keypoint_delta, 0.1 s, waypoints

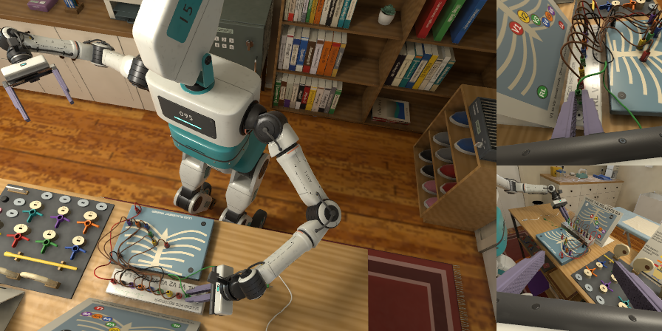R -629 792 711, 50 44 -75, -83 0 -56, 128. L -156 1063 190, -72 69 1, 1 0 100, 11. Base. Camera 1145, 2 84 53, 100 -2 0

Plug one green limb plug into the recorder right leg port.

R500500499 L499510501502502487502502509 B500500500
